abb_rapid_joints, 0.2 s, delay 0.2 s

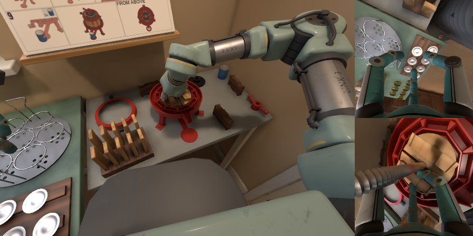R joints 103 28 -102 117 -139 87 57, 537 -69 133, 50 10 -86, -84 -18 -51, 28, tips 0 -29 146, 17 6 150, -18 6 150. L joints 141 68 -109 130 -101 125 -97, 304 317 268, 0 0 -100, -43 -90 0, 48, tips 0 32 147, 27 -16 146, -27 -16 147. Torso joints 253. Base. Head -11 51. Camera 100 -13 523, 61 -12 -78, -19 -98 0
T_ROB_R: MoveAbsJ [102.6,28.4,-102.4,116.7,-139.4,87.5,56.5], vmax, fine, tool0;
T_ROB_R: g_MoveTo 27.8;
T_ROB_R: Set_thumb [0.0,-28.5,146.4];
T_ROB_R: Set_index [17.2,6.2,149.9];
T_ROB_R: Set_middle [-17.7,6.4,149.8];
T_ROB_L: MoveAbsJ [140.8,67.6,-108.5,130.0,-100.8,124.7,-96.9], vmax, fine, tool0;
T_ROB_L: g_MoveTo 47.6;
T_ROB_L: Set_thumb [0.0,31.9,146.6];
T_ROB_L: Set_index [27.4,-16.2,146.5];
T_ROB_L: Set_middle [-27.4,-15.8,146.7];
Set_torso [253.3];
Set_base [0.0,0.0,0.0];
Set_head [-11.1,51.1];

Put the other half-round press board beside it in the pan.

T_ROB_R: MoveAbsJ [102.6,28.3,-103.1,116.7,-139.6,86.8,57.2], vmax, fine, tool0;
T_ROB_R: g_MoveTo 12.7;
T_ROB_R: Set_index [2.3,4.1,144.5];
T_ROB_R: Set_middle [-3.2,4.4,144.6];
T_ROB_L: MoveAbsJ [140.9,67.5,-108.5,130.0,-100.8,124.9,-97.0], vmax, fine, tool0;
T_ROB_L: g_MoveTo 48.2;
T_ROB_L: Set_thumb [0.0,31.9,146.7];
T_ROB_L: Set_index [27.2,-16.5,147.0];
T_ROB_L: Set_middle [-27.3,-16.5,147.0];
Set_torso [252.4];
